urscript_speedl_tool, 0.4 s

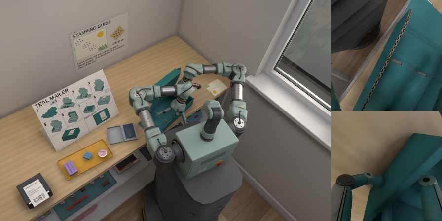R 260 1488 1256, -12 99 -2, -60 -9 -80, 16, tips 0 -16 132, 12 8 132, -15 9 132. L 200 1490 1074, -24 95 -18, -91 -29 -30, 142, tips 0 109 127, 95 -56 129, -98 -55 127. Base. Camera 2360, 9 79 60, 99 -11 0

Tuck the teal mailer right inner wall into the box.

speedl(in_tool([0.001, 0.000, -0.001, 0.00, 0.00, 0.00]), a=5) # right
rq_move(228) # right
set_thumb([0.000, 0.000, 0.000]) # right
set_index([0.000, 0.000, 0.000]) # right
set_middle([0.000, 0.000, 0.000]) # right
speedl(in_tool([0.003, -0.002, 0.012, -0.03, 0.05, 0.01]), a=5) # left
rq_move(0) # left
set_thumb([0.000, 0.000, 0.000]) # left
set_index([0.000, 0.000, 0.000]) # left
set_middle([0.004, 0.000, 0.002]) # left
set_base([0.000, 0.000, 0.000])
